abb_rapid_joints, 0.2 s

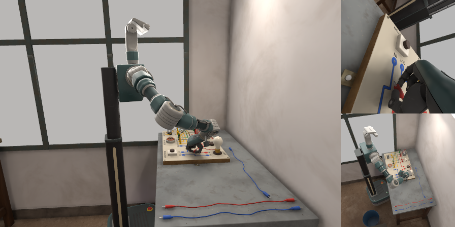R joints 24 62 -51 95 106 -76 -141, 363 -224 833, 22 36 -91, -84 55 1, 1, tips 22 34 106, 19 55 108, 6 45 63, -10 44 56, -22 42 50. Torso joints 789. Base. Camera -75 -1246 1323, 27 94 -22, 96 -28 -2
MoveAbsJ [24.0,61.9,-51.3,94.5,106.3,-76.3,-141.4], vmax, fine, tool0;
g_MoveTo 0.9;
Set_thumb [22.1,34.5,106.1];
Set_index [18.7,55.4,107.7];
Set_middle [6.3,45.3,63.0];
Set_ring [-10.1,43.5,55.6];
Set_little [-22.3,41.9,50.4];
Set_torso [788.6];
Set_base [0.0,0.0,0.0];

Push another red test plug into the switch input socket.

MoveAbsJ [23.6,61.9,-51.5,94.0,105.9,-75.8,-142.0], vmax, fine, tool0;
g_MoveTo 0.0;
Set_thumb [21.9,45.1,101.4];
Set_index [20.6,46.0,101.8];
Set_middle [6.3,45.4,63.1];
Set_ring [-10.2,43.7,55.5];
Set_little [-22.0,42.0,50.3];
Set_base [0.1,-0.1,0.0];
